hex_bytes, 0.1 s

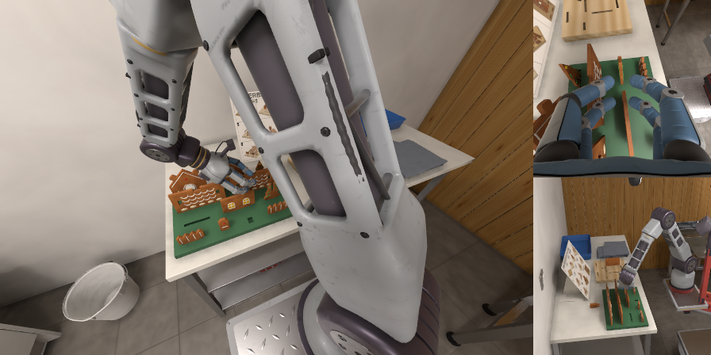R -62 396 399, 68 71 21, 29 0 -96, 20, tips 18 -18 146, 18 18 147, -18 18 147, -18 -18 147. Base. Camera 531, 0 69 72, 100 0 0

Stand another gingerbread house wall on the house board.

7778137C78358007D1D64800800800800800800800800800800800800800800800
